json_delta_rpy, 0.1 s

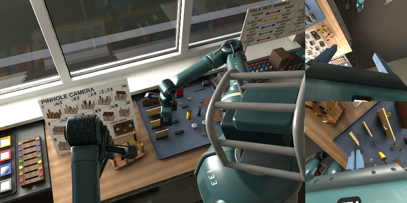R 345 -350 174, 1 0 -100, 22 -98 0, 3. L 390 146 566, 0 0 -100, 0 100 0, 110. Base. Camera 171 393 1226, 19 -60 -77, -96 -28 -2

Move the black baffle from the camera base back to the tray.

{"right": {"position": {"x": -10.5, "y": -8.4, "z": -7.2}, "rotation": {"roll": 0.0, "pitch": 0.0, "yaw": 3.9}, "grip": 0.00}}
